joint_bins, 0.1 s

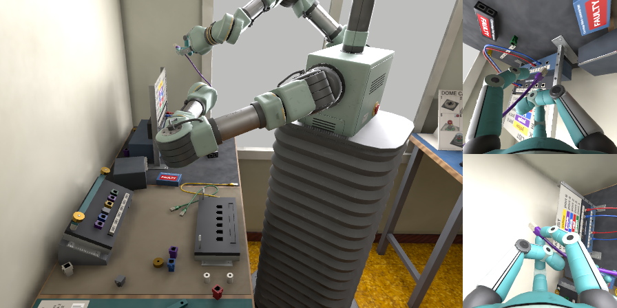R joints 134 -14 -118 91 90 -84 -38, 589 144 468, 92 -1 -38, -38 5 -92, 16, tips 0 28 100, 8 4 146, -8 5 147. L joints 57 56 -65 128 69 -85 32, 518 216 182, 60 -21 -77, -31 83 -46, 40, tips 0 -28 102, 24 -14 147, -25 -14 147. Torso joints 474. Base. Camera -264 996 697, 51 -72 -48, -80 -60 5

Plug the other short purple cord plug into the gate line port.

128 128 128 128 128 128 128 33 128 128 128 128 128 128 128 128 128 128 128 128 128 128 128 128 72 128 128 128 128 128 128 128 128 128 128 128 128 128
